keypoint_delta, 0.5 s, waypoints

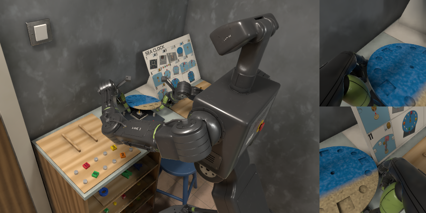R 73 830 1073, -55 83 -10, 18 23 96, 43, tips 15 7 118, 15 87 120, 6 44 75, -10 40 67, -22 39 60. L -98 822 1061, 50 86 5, 33 -13 -93, 62, tips 15 6 124, 15 -99 125, 6 -44 74, -10 -41 66, -22 -39 59. Base. Camera 864, 6 61 79, 100 -9 0

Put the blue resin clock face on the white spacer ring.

R495486480506513528503494523t500500500i501497500m499500500r500500499l500500500 L496495480509497525510486517t499501500i502502501m500500500r500500499l500500500 B500500500
